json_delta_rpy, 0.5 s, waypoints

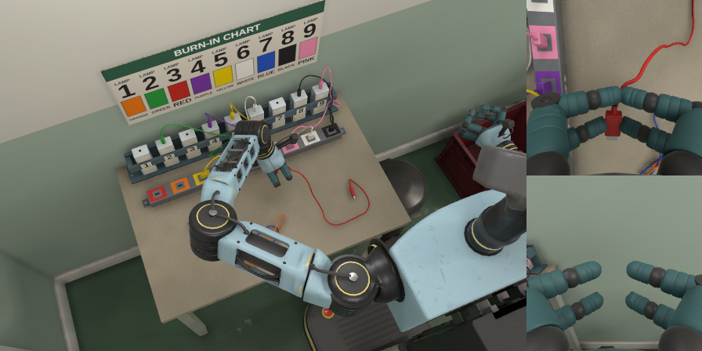R 420 -363 977, 100 1 -8, 1 -100 0, 21, tips 19 -19 109, 19 19 109, -19 19 109, -19 -19 109. L 473 195 919, -12 -30 -95, -99 1 12, 0, tips 19 12 107, 19 0 108, -19 -14 109, -19 12 109. Base. Camera -35 433 2125, 39 -14 -91, -37 -93 -1

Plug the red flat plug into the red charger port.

{"right": {"position": {"x": 0.0, "y": 0.3, "z": 0.1}, "rotation": {"roll": 0.0, "pitch": 0.0, "yaw": -0.1}, "index": {"index_x": 0.0, "index_y": 0.0, "index_z": -0.1}, "middle": {"middle_x": 0.0, "middle_y": 0.0, "middle_z": -0.1}, "ring": {"ring_x": 0.0, "ring_y": 0.3, "ring_z": 0.1}}, "left": {"position": {"x": -43.3, "y": -28.3, "z": 143.1}, "rotation": {"roll": -29.7, "pitch": 10.7, "yaw": 23.9}, "thumb": {"thumb_x": 0.0, "thumb_y": -12.0, "thumb_z": -11.0}, "index": {"index_x": 0.0, "index_y": 19.0, "index_z": -22.0}, "middle": {"middle_x": 0.0, "middle_y": 23.0, "middle_z": -23.0}, "ring": {"ring_x": 0.0, "ring_y": -24.0, "ring_z": -24.0}}}
